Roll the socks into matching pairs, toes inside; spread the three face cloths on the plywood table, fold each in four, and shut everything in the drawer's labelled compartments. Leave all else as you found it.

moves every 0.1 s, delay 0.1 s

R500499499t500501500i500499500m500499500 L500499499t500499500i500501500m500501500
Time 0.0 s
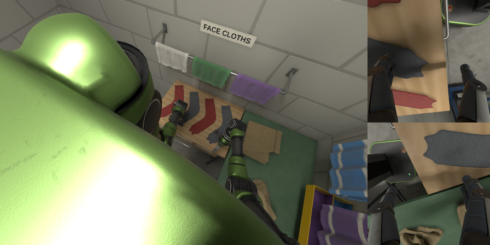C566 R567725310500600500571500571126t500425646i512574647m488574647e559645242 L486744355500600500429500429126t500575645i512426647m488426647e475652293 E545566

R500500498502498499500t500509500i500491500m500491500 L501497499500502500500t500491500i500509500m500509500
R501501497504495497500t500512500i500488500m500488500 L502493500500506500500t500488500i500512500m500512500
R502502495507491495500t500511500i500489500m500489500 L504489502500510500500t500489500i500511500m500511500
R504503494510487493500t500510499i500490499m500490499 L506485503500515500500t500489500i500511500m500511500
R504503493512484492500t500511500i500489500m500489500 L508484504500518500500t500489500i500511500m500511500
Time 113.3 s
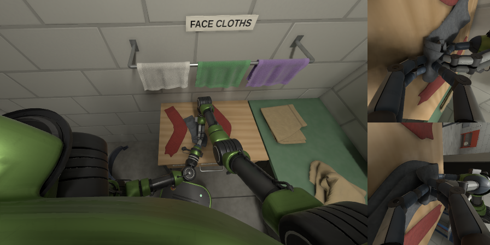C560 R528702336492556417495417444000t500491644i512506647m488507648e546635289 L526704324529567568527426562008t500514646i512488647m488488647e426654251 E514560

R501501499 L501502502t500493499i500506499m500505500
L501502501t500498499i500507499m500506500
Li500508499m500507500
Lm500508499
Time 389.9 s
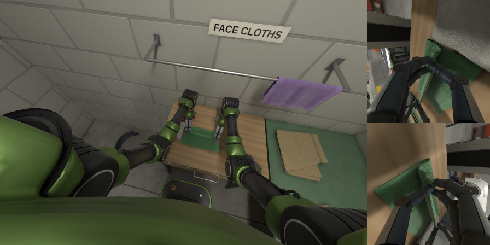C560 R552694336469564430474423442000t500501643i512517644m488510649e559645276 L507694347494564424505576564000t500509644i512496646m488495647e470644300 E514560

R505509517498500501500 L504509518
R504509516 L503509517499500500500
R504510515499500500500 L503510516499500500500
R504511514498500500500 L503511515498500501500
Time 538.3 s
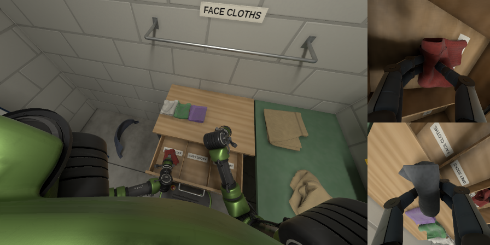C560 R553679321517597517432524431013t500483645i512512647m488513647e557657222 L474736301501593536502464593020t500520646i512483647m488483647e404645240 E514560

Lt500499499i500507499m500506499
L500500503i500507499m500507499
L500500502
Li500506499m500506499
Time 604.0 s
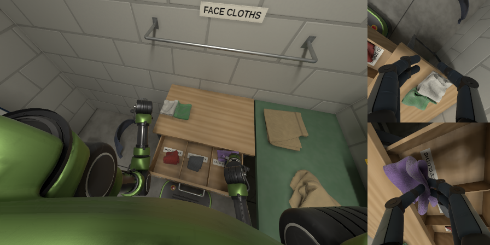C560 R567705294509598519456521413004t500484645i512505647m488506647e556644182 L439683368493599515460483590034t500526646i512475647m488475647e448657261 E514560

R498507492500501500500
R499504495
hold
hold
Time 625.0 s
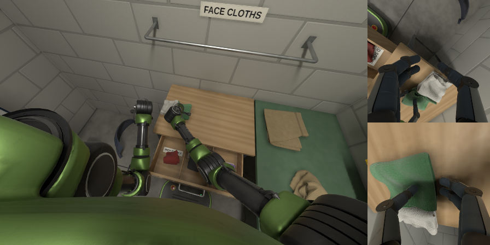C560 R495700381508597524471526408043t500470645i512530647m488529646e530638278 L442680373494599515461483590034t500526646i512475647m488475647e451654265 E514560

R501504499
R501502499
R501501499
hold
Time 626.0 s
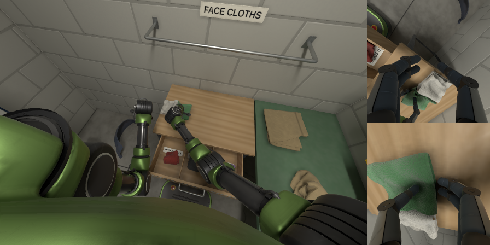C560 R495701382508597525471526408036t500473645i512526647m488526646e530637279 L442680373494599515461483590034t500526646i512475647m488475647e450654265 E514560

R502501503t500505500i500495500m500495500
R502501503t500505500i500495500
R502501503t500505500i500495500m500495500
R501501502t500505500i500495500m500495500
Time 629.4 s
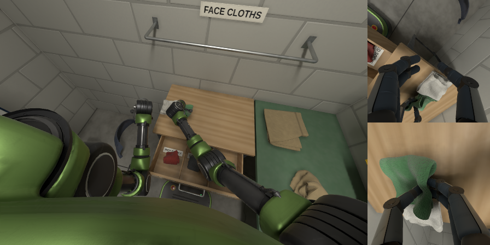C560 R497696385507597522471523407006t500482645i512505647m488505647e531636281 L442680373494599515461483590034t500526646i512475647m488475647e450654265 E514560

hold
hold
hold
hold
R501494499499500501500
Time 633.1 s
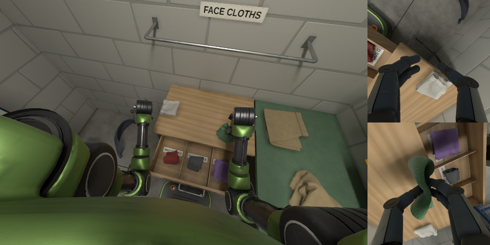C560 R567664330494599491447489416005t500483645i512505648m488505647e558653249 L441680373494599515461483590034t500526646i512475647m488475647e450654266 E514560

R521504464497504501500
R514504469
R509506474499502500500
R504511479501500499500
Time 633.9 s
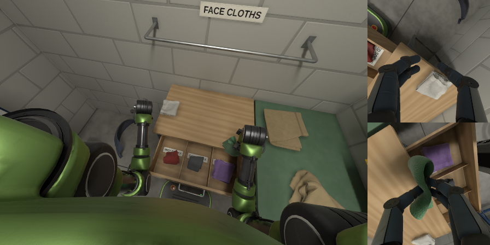C561 R572674309493599490445488418005t500483645i512505648m488505647e554657224 L439683368493599515460483590034t500526646i512475647m488475647e448657260 E514560

R499526494508496496500
R499525496509496495500
R499524498510496494500
R499524499511496494500
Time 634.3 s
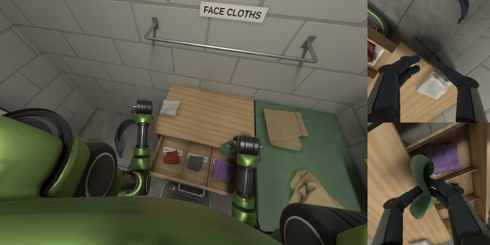C560 R571684307499600500448499414005t500483645i512505648m488505647e553655212 L439683368493599515460483590034t500526646i512475647m488475647e448657261 E514560

R499523499511495494500
R500522500510495494500
R500519501510496495500
R500516501508497496500
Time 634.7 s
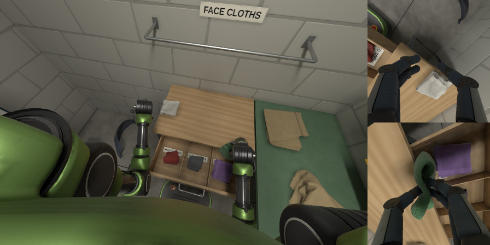C560 R571692307506599511453513412005t500483645i512505648m488505647e552653202 L439683368493599515460483590034t500526646i512475647m488475647e448657261 E514560

R500512501506497497500
R500507501504498498500
hold
hold
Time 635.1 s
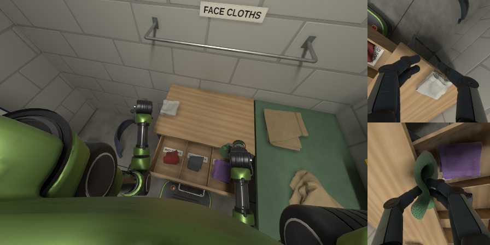C560 R572695308509598518456520412005t500482645i512504647m488505646e552651197 L439683368493599515460483590034t500526646i512475647m488475647e448657261 E514560

hold
hold
hold
hold
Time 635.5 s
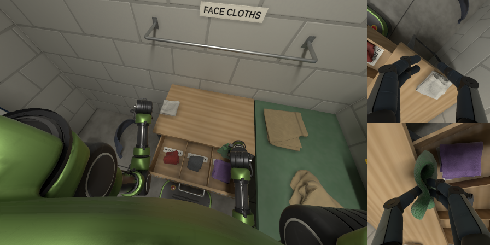C560 R572696308509598518456520412005t500482645i512504647m488505646e552651197 L439683368493599515460483590034t500526646i512475647m488475647e448657261 E514560

hold
hold
R499500496
R499500493500500500500
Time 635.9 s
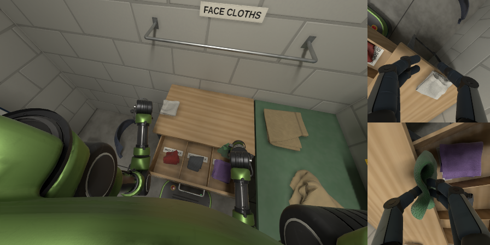C560 R572696308509598518456520412005t500482645i512504647m488505646e552651197 L439683368493599515460483590034t500526646i512475647m488475647e448657261 E514560

R497500489499500501500
R496500487498500501500
R496501485497501501500
R496501485497501501500
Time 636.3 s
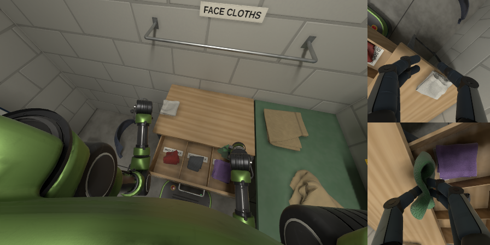C560 R571696305508598517456519412005t500482645i512504647m488505646e552650195 L439683368493599515460483590034t500526646i512475647m488475647e448657261 E514560

R496501486
R496501487498500501500
R496501489498500501500
R497500491
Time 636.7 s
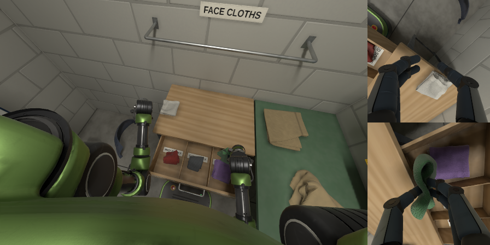C560 R569697300507599514455516412005t500483645i512504647m488505646e553649192 L439683368493599515460483590034t500526646i512475647m488475647e448657261 E514560

R498500494
hold
hold
hold
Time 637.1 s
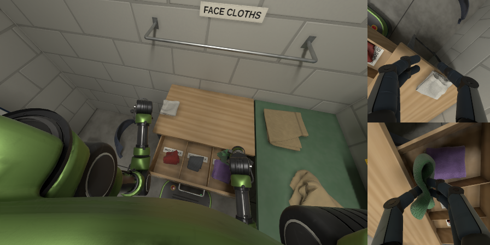C560 R569697299507599513455514412005t500483645i512504647m488505646e553649190 L439683368493599515460483590034t500526646i512475647m488475647e448657261 E514560

hold
hold
hold
hold
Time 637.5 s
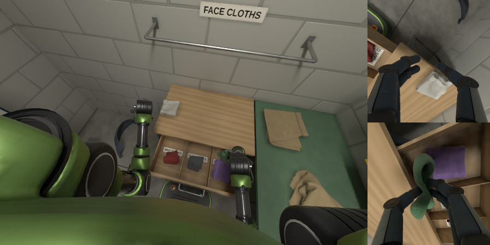C560 R569697299507599513455514412005t500483645i512504647m488505646e553648190 L439683368493599515460483590034t500526646i512475647m488475647e448657261 E514560

R499500499
hold
hold
hold
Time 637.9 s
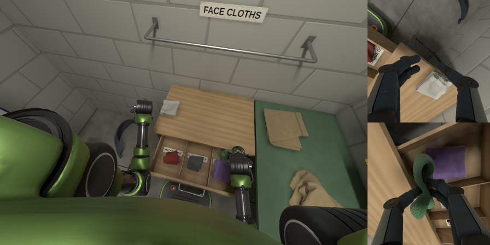C560 R569697299507599513455514412005t500483645i512504647m488505646e553648190 L439683368493599515460483590034t500526646i512475647m488475647e448657261 E514560

hold
hold
hold
hold
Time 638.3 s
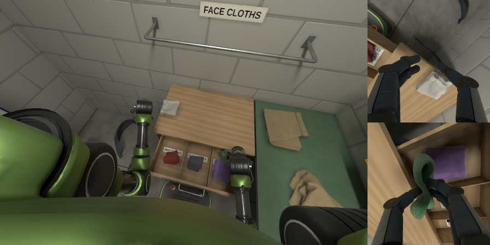C560 R569697299507599513455514412005t500483645i512504647m488505646e553648190 L439683368493599515460483590034t500526646i512475647m488475647e448657261 E514560

hold
hold
R500499500
hold
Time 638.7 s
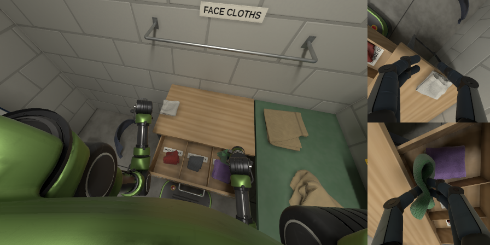C560 R569697299507599513455514412005t500483645i512504647m488505646e553648190 L439683368493599515460483590034t500526646i512475647m488475647e448657261 E514560

hold
hold
hold
hold
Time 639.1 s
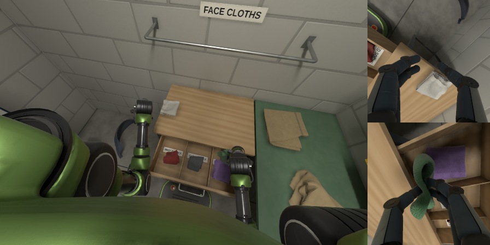C560 R569697299507599513455514412005t500483645i512504647m488505646e553649190 L439683368493599515460483590034t500526646i512475647m488475647e448657261 E514560

hold
hold
hold
hold
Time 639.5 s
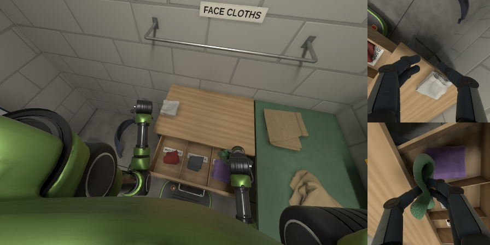C560 R569697299507599513455514412005t500483645i512504647m488505646e553649190 L439683368493599515460483590034t500526646i512475647m488475647e448657261 E514560

hold
R501500502501500500500
R503501506
R504503511502500499500
R505505514503499498500
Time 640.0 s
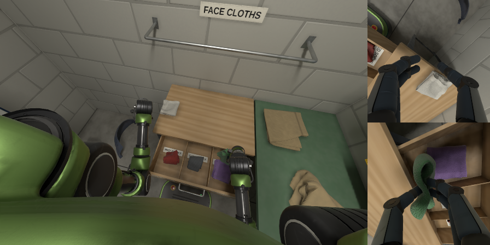C560 R569697300507599513455515412005t500483645i512504647m488505646e553649191 L439683368493599516460483590034t500526646i512475647m488475647e448657261 E514560

R505507514504499498500
R505508513504499498500
R504510511505500498500
R503513508505500497500
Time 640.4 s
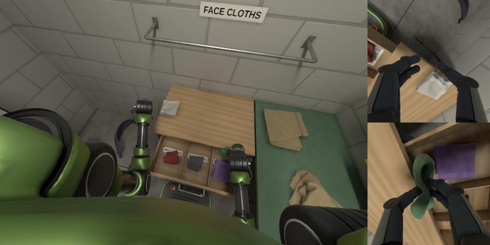C560 R571699305508598517456519412005t500482645i512504647m488505646e552650194 L439683368493599515460483590034t500526646i512475647m488475647e448657261 E514560

R502515506506500497500
R501517503506499497500
R500515499506499498500
R498514494505499498500
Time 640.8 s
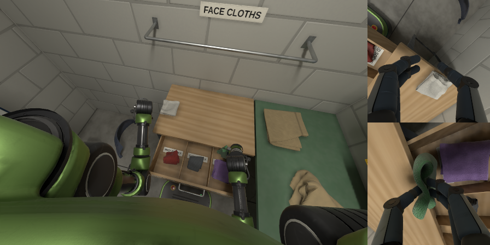C560 R572703307511597522456524413005t500482645i512504647m488505646e553650194 L439683368493599515460483590034t500526646i512475647m488475647e448657261 E514560

R497512489
R495511485503500498500
R495510483
R494510482503500499500
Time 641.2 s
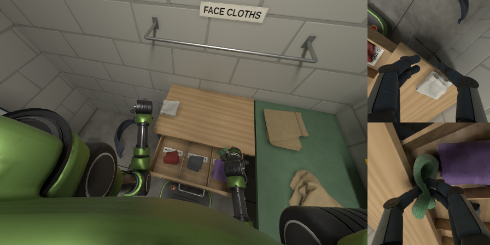C560 R571709305513596527458530414005t500482645i512504647m488504646e554648190 L439683368493599515460483590034t500526646i512475647m488475647e448657261 E514560

R494511483
R495511484502500499500
R495511485
R495510485
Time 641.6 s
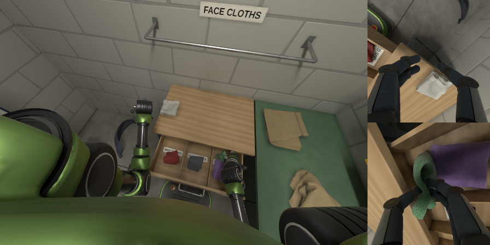C560 R569712300514595529458532415005t500482645i512504647m488504646e556646185 L439683368493599515460483590034t500526646i512475647m488475647e448657261 E514560

R495511484m500485493
R495510485501500500500
R495510486
R496509487
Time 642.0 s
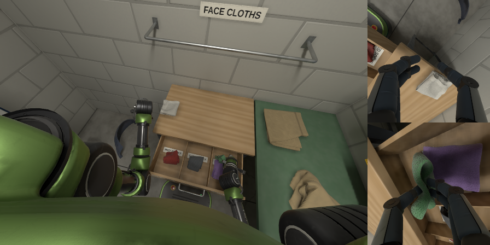C560 R568716295514594529458533415005t500482645i512504647m488504646e559644181 L439683368493599515460483590034t500526646i512475647m488475647e448657261 E514560

R497507489
R497505492
R498503495
hold
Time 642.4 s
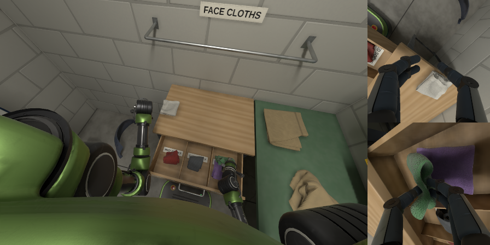C560 R566719291514594530458533416005t500482645i512504647m488504646e561643179 L439683368493599516460483590034t500526646i512475647m488475647e448657261 E514560

hold
R500500499501500499500
hold
hold
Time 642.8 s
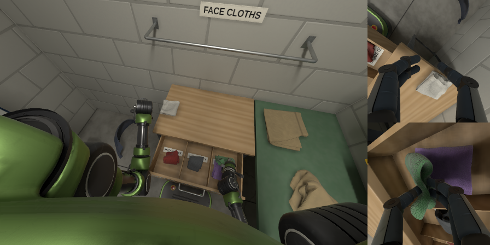C560 R566719291514594530458533416005t500482645i512504647m488504646e562642179 L439683368493599516460483590034t500526646i512475647m488475647e448657261 E514560

hold
R500499499500500500500
hold
hold
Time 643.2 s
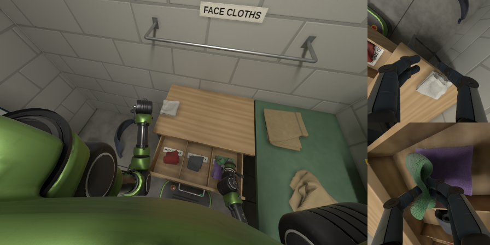C560 R566719291515594530458534416005t500482645i512504647m488504646e562642179 L439683368493599516460483590034t500526646i512475647m488475647e448657261 E514560

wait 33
R499501497
R499503495
R498505491
R497507489500500500500
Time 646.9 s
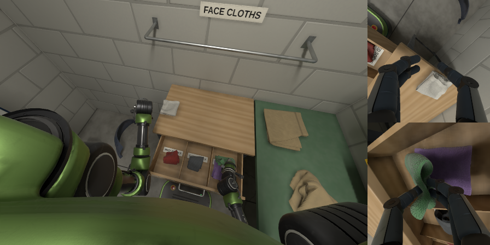C560 R566720290515594530458534416005t500482645i512504647m488504646e563642179 L439683368493599516460483590034t500526646i512475647m488475647e448657261 E514560

R496508488
R496509487499500500500
R496510487
R496510487499500500500
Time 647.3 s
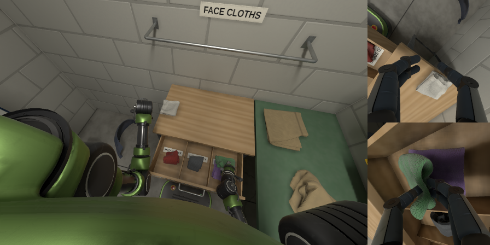C560 R565722286515594530458533416005t500482645i512504647m488504646e566641178 L439683368493599516460483590034t500526646i512475647m488475647e448657261 E514560

R496510488498500501500
R496510488497500501500
R496510488497500502500
R496511489497500502500
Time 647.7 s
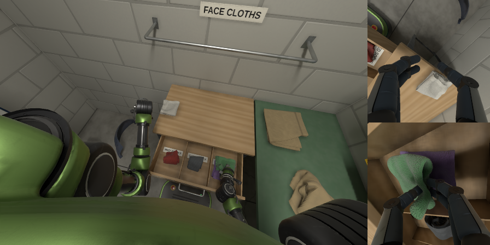C560 R563726282514595528458531415005t500482645i512504647m488504646e570640178 L439683368493599516460483590034t500526646i512475647m488475647e448657261 E514560

R497511490497500502500
R498511492496500502500
R499509495
R499507497497500501500
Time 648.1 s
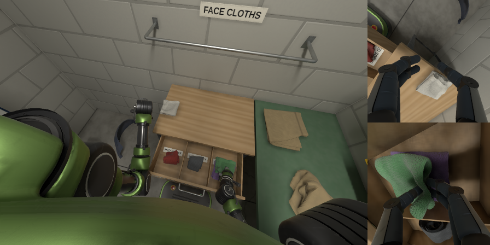C560 R562730279512596524457527414005t500482645i512504647m488505646e571640178 L439683368493599516460483590034t500526646i512475647m488475647e448657261 E514560

R499504498
hold
hold
hold
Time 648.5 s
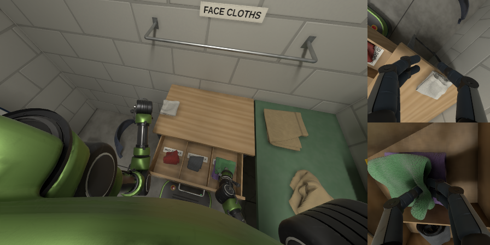C560 R562731278511597522457524413005t500482645i512504647m488505647e570641178 L439683368493599516460483590034t500526646i512475647m488475647e448657261 E514560

R500499498498499501500t500518492i500487493m500488494
R499498498496499502500t500506497i500502498m500503498
R499498497495499503500t500492500i500519499m500519500
R499497497495500503500t500486500i500523499m500524500
R499497497495500503500t500484501i500525499m500524500
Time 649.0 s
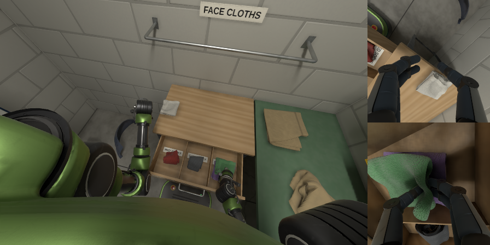C560 R562731278510598519457521412007t500483645i512507647m488508646e567641178 L439683368493599516460483590034t500526646i512475647m488475647e448657261 E514560

R499497498495500503500t500487501i500514500m500513500
R499497498495500503500t500494500i500506500m500505500
R499497498495500503500t500499500
R499498497494500502500t500502500m500499500
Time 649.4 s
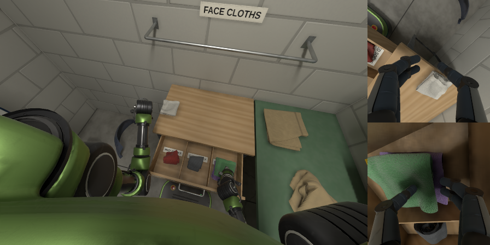C560 R562730277506599513457515411046t500467645i512530646m488531646e563641177 L439683368493599516460483590034t500526646i512475647m488475647e448657261 E514560

R499498497495500502500
R498499497496500502500t500502500
R498499497497500502500
hold
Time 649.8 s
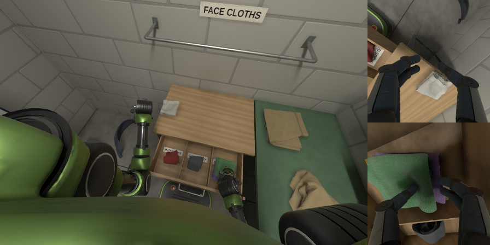C560 R561730276503600507456507410045t500468645i512531646m488530647e561642178 L439683368493599516460483590034t500526646i512475647m488475647e448657261 E514560

R499500498
R499500498
hold
hold
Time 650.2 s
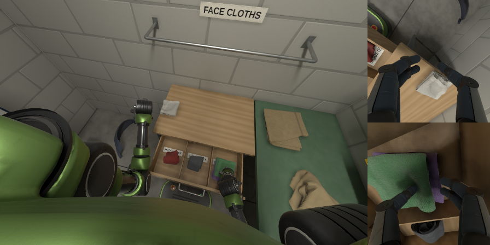C560 R561730275502600505456505410045t500468645i512531646m488530647e560642178 L439683368493599516460483590034t500526646i512475647m488475647e448657261 E514560

hold
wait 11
R500496499499500500500
R500492500 L499499499
R500486501498501501500 L498498499501499500500
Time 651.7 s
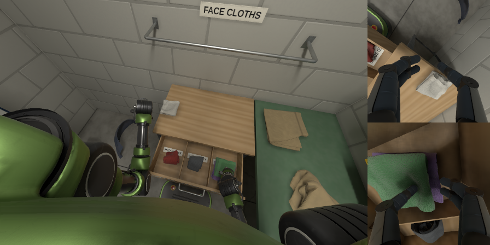C560 R561729275502600505456505410045t500468645i512531646m488530647e560642178 L439683368493599516460483590034t500526646i512475647m488475647e448657261 E514560

R501482502 L497497499
R501478504498501501500 L496496499
R501476505498501501500 L495495499500499501500
R501473507498502501500 L493493498500498501500
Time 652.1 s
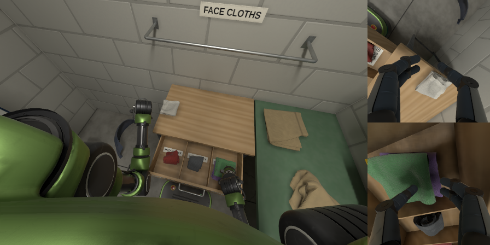C560 R561723276501600502455503411045t500469645i512531646m488530647e559641177 L438683368493598516460482590034t500526646i512475647m488475647e448657261 E514560

R502471510498502501500 L492492498500497500500
R502468516 L490489498500496500500
R502465522498501501500 L488487498500496500500
R501464527498501501500 L486485498500496500500
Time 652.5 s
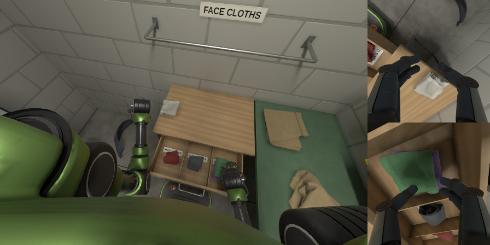C560 R561713280500600500453500412045t500469645i512531646m488530647e557642179 L435680367492598516457482588034t500526646i512475647m488475647e448657262 E514560

R501463530498502501500 L485484498500497500500
R501464532498502501500 L485484498500497500500
R500465533 L485484498500496500500
R497467533499500500500 L486485497500496500500
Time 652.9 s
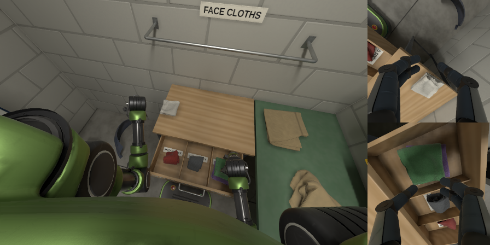C560 R562701290499600498452498412045t500469645i512531646m488530647e556648188 L430675367492598516453482587034t500526646i512475647m488475647e447656263 E514560

R492469533500499500500 L486486497
R485471535501498499500 L486486497500497500500
R478472537502497499500 L487486497500497500500
R470473540503497499500 L486486497
